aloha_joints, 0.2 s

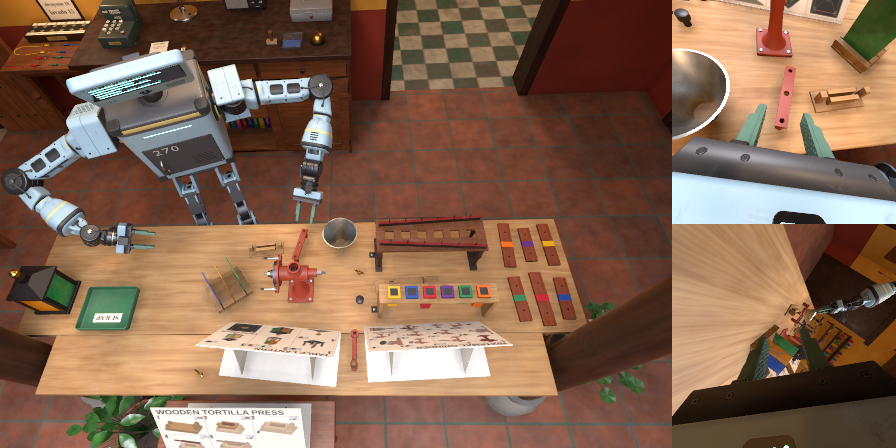R joints 35 77 -56 118 -37 32 127, 334 -220 121, 18 89 -41, -62 43 65, 44. L joints 81 87 -100 115 -111 10 3, 438 383 108, 63 -40 -66, -54 -84 -1, 48. Torso joints 479. Base. Camera 1290 315 1454, -50 12 -86, 31 95 -5
[1.413, 1.518, -1.753, 2.002, -1.935, 0.171, 0.045, 0.44, 0.608, 1.351, -0.982, 2.055, -0.640, 0.565, 2.208, 0.40, 0.479, 0.000, 0.000, 0.000]

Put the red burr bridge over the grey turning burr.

[1.391, 1.491, -1.749, 1.978, -2.001, 0.157, 0.106, 0.44, 0.608, 1.351, -0.982, 2.054, -0.640, 0.565, 2.207, 0.40, 0.479, 0.000, 0.000, 0.000]
